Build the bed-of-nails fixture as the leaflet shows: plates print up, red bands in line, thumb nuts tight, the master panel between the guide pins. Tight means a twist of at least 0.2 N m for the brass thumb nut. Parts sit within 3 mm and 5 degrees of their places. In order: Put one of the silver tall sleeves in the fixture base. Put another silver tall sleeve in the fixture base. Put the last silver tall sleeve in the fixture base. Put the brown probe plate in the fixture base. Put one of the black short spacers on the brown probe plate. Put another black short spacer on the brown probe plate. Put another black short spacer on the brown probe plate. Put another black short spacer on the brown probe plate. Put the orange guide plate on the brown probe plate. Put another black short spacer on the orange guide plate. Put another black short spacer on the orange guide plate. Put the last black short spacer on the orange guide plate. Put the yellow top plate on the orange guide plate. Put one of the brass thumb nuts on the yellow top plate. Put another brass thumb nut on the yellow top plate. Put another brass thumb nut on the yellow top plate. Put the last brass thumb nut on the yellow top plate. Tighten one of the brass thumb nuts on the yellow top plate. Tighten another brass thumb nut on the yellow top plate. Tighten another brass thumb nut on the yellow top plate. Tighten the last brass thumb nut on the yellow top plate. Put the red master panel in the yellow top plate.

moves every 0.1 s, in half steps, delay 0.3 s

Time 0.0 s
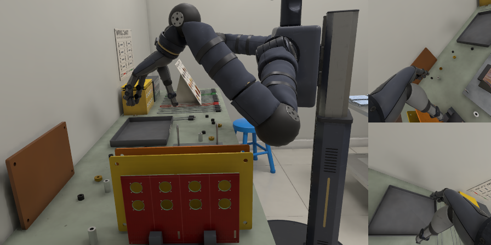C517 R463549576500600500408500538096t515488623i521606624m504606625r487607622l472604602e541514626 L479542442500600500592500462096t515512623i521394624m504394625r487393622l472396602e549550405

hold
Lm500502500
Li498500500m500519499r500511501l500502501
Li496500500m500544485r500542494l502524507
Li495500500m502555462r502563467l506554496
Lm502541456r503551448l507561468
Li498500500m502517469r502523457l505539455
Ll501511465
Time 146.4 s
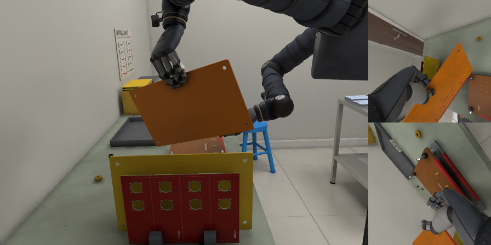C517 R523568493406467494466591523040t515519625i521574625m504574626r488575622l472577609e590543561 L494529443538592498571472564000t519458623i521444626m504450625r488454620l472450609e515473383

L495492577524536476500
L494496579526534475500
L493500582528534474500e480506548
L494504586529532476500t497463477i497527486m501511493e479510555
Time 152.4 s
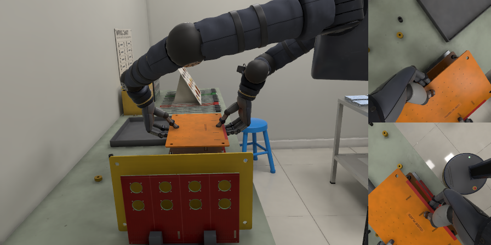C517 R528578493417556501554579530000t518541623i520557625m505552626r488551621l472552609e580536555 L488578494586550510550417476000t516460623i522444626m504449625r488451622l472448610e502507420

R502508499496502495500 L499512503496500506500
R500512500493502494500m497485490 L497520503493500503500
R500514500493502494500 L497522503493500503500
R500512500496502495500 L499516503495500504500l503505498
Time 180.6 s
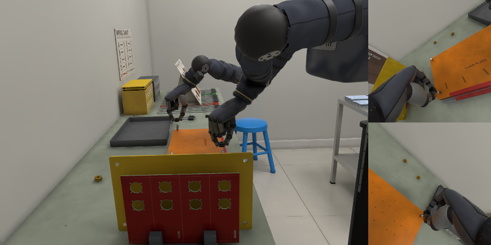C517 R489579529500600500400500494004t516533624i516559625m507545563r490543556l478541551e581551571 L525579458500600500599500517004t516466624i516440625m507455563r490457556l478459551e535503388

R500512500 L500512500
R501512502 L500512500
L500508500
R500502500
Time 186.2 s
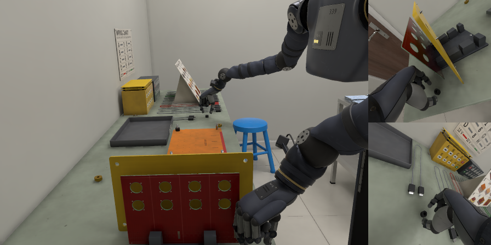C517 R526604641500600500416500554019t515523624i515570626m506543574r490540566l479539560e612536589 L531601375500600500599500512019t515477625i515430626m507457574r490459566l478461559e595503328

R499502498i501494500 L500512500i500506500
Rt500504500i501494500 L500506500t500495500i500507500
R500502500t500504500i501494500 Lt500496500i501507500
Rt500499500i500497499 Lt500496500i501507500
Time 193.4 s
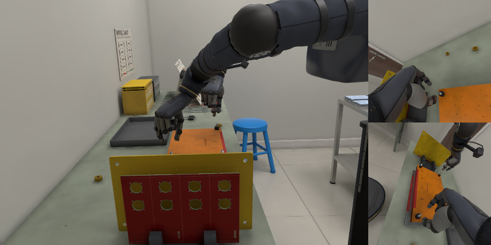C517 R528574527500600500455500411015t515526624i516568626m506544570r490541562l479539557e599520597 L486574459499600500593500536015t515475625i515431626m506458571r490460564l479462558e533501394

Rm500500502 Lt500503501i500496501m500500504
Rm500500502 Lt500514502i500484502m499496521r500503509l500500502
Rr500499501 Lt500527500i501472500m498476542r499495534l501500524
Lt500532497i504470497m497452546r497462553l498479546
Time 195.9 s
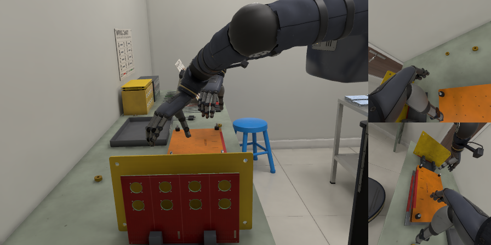C517 R527574528500600500455500411096t515488623i521606624m504607625r487606622l472604602e599519597 L486574459500600500593500536096t515512623i521394624m504394625r488393622l472396602e533501395

L502498505 B500500445
B500500436
L501500502 B500500430
B500500427
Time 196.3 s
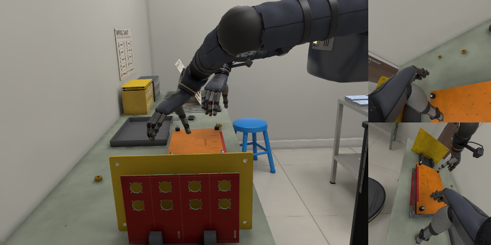C517 R533574536500600500447500415096t515488623i521606624m504607625r487606622l472604602e611519599 L486574471500600500596500528096t515512623i521394624m504394625r488393622l472396602e528501403

R503500501 B500500427
B500500429
B500500433
R499498498 B500500439
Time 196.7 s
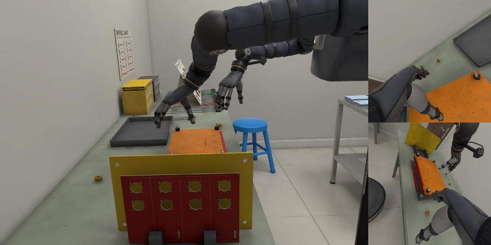C517 R550574554500600499431500428096t515488623i521606624m504607625r487606622l472604602e639519599 L490574501500600500600500507096t515512623i521394624m504394625r488393622l472396602e517501426

B500500449
B500500460
R497500499 L498500496 B500500473
R497500497 B500500486
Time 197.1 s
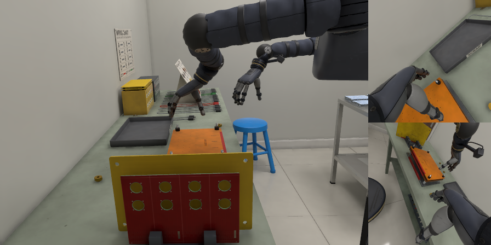C517 R571574568500600499417500444096t515488623i521606624m504607625r487606622l472604602e667519594 L501574529500600500599500486096t515512623i521394624m504394625r488393622l472396602e511501449

R497500497 L496500495
L497500497
hold
hold
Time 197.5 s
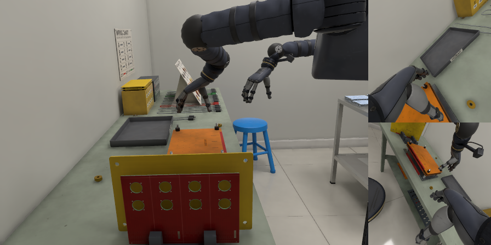C517 R580574573500600499412500452096t515488623i521606624m504607625r487606622l472604602e678519590 L507574540500600500597500478096t515512623i521394624m504394625r488393622l472396602e510501460

hold
hold
hold
hold
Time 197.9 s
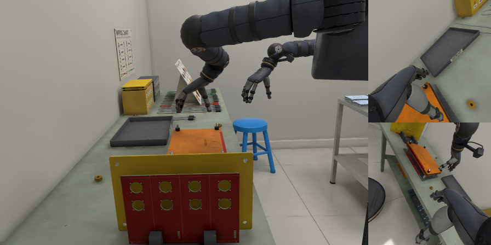C517 R580574573500600499413500452096t515488623i521606624m504607625r487606622l472604602e678520590 L507574539500600500597500478096t515512623i521394624m504394625r488393622l472396602e510501459

R494490492501496502500t500507501i500488501m500492500r500493500l500495503 L499488487500498500500t500487501i500512501m500508500r500507500l500505503
R487480482501490506500t500512501i500483501m500488500r500488500l500492504 L497476469500494500500t500483501i500516501m500512500r500512500l500508505
R476478467501476517500t500514501i500486501m500488500r500488500 L496474436500486500500t500485501i500514500m500512500r500511500
R469484455501460526500t500513500i500487500m500488500r500488500l501492503 L493476407500478500500t500487500i500512500m500512500r500511500l501509504e476482436
R467490451503452531500t500513500i500487500m500488500r500488500l501492503 L491480392500470500500t500486500i500513500m500512500r500511500l500512503e477484429
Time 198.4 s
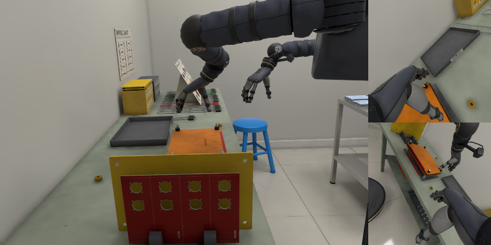C517 R579573572500600500413499450096t515489623i521603625m504605625r487605622l472603603e678520590 L507573538500600500598500478096t515509623i521397625m504396625r488395622l472397603e510501458

R469494455506452532500t500513500i500488500m500488500r500488500l500485503 L491484388500466500500t500487500i500513500m500512500r500511500l500512502e481492423
R473496459510452533500t500513500i500495500m500488500r500488500l500485501 L492486390499464498500t500489500i500512500m500512500r500511500l500512500e485496423
R474496461513452534500t500499500m500494500r500495500l500491500 L493486391499462498500t500491500i500512500m500512500r500512500l500510499e490492428
R475498463515454533500t500509499i500493499r500494500l500496500 L492486390497460499500t500492500i500512500m500512500r500512500l500510500e493494424
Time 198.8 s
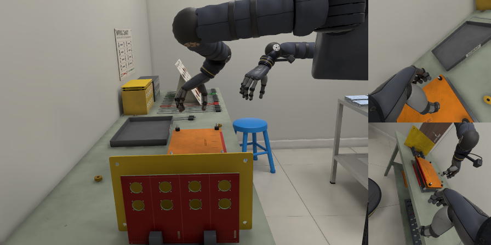C517 R572569563482598499431487429064t515507624i521582625m504588625r487588622l472592608e674527589 L505567520499600501600501494060t515489624i521417625m504412625r488411622l473410609e505497445

R473498464517456534500t500501500i500497500m500497500 L491486388497458499500t500491500i500505500m500512500r500512500l500512500e497498420
R476500465522456534500t500504500m500496500 L491486388500456500500t500492500i500505500m500505500r500511500l500505500e503496422
R478500466524458535500t501511498i500495499m500495499 L491488388498454501500t500497500m500505500r500506500l500505500
R478500466526460534500t502525494i500487497m500493498 L491486388497454499500t500501500i500501500m500501500r500504500l500503500e510486419
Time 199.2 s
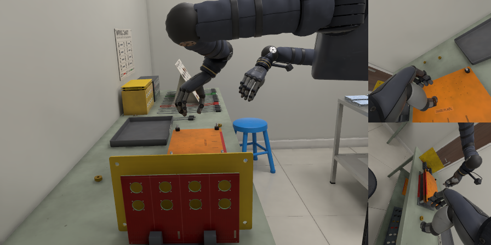C517 R565568555459591497465481408047t515515624i521576625m504578625r487578622l472578609e669535586 L503564496500600501597500522032t515477624i521433625m504428625r488426622l472425609e502496428

R476498467528462533500t500498500i501502500m500500501 L492484390499454498500t501493498i500504499m500504499e514470419
R476500467531462534500t499490502m500502501 L492486390499454498500t500498500i500501500m500502500e522478416
R479500468533464534500i500509502 L491486388497456499500t501494498i500503499m500502499e526490412
R479500468535468535500 L491486388497456499500t500502501i500498501m500500501e534496410
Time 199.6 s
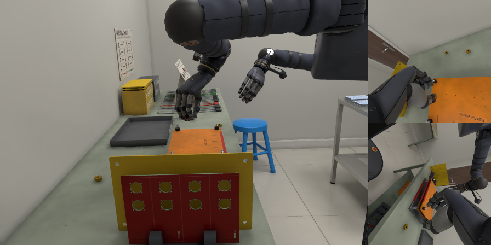C517 R559568547438578496500495400026t516529622i520568624m504572624r488575622l472577610e663541584 L501561471499600501584500554020t515471624i521437625m504435625r488436622l472433609e503494410

R477500469538472536500 L492486390500456500500e544496406
R477500469540474535500 L492486390500460500500e551496409
R478500466540476535500 L492486390498462501500
R478502466541478534500 L492486390497462499500
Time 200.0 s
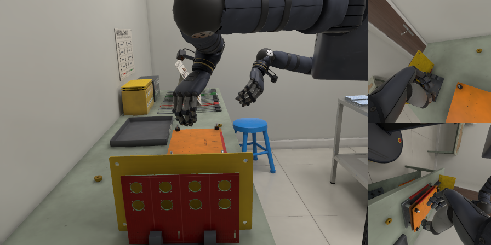C517 R553567540420560494524523406039t515520624i521575625m504574625r488575622l472577610e658545583 L499558447500600500562500579013t516466623i521439625m504437625r488437622l472435609e509491390

R476502467541480534500 L491486392499466498500
R475502468544484535500e486530473 L491490392500470500500
R475500468544488535500e487536466 L494496398498474501500
R476500465544490535500e489536461 L495506425498482501500
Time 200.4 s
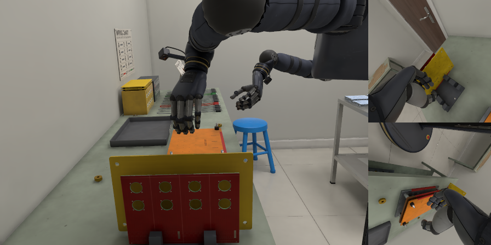C517 R548567532408539494530558424040t515520624i521575625m504574625r487575622l472577610e654548580 L498555422500600500535500594017t515469624i521437626m504437626r488437622l472435609e522491370

R474502466547492536500e492538453 L496512456498492501500
R472504467547496536500 L498510481
R469502466546500534500
R468502462546504534500
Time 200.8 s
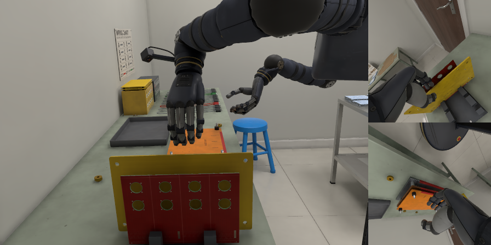C517 R541566525401515493517586452040t515520624i521575625m504574625r487575622l472577610e651555573 L496554401500600501517499599017t515469624i521437626m504437626r488437622l472435609e536492357

R466502458547506536500
R464502455547508536500
R464502455543512533500e494534402
R472500462533510525500e496524417
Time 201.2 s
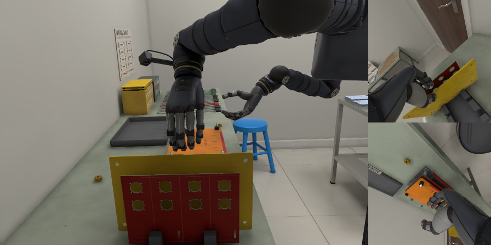C517 R534565517401491493492599486040t515520624i521575625m504574625r487575622l472577610e648564560 L496555399500600500516500599017t515469624i521437626m504437626r488437622l472435609e538492356

R481500471520506515500e493514446
R490502487510504509500
hold
hold
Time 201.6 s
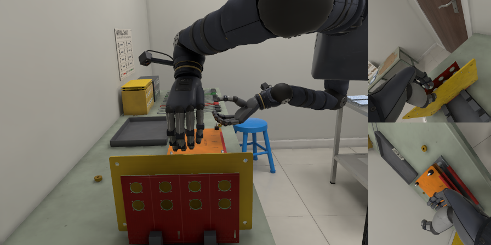C517 R527564507405470493469593518040t515520624i521575625m504574625r487575622l472577610e647571542 L496555399500600500516500599017t515469624i521437626m504437626r488437622l472435609e538492356

hold
hold
hold
R500500500e488496518
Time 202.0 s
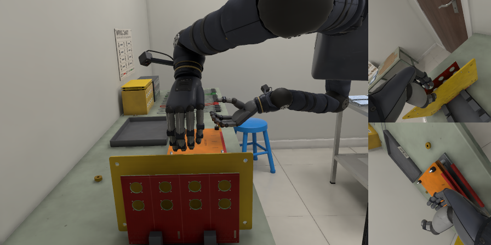C517 R526564506406466493466591523040t515520624i521575625m504574625r487575622l472577610e646572538 L496555399500600500516500599017t515469624i521437626m504437626r488437622l472435609e538492356

Re468490547
Re455484566
Re448478569
Re443474565
Re441470559
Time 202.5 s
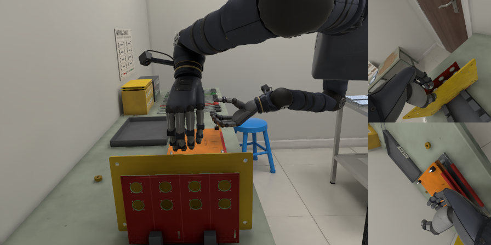C517 R526564505406466493466591523040t515520624i521575625m504574625r487575622l472577610e643571543 L496555399500600500516500599017t515469624i521437626m504437626r488437622l472435609e538492356

Re441466555
Re439464549
Re436460544
Re435458540
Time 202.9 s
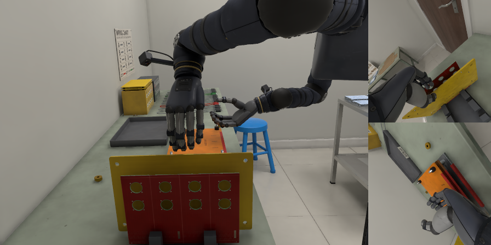C517 R526564505406466493466591523040t515520624i521575625m504574625r487575622l472577610e631565557 L496555399500600500516500599017t515469624i521437626m504437626r488437622l472435609e538492356

Re434454534
Re433452528
Re439454521
hold
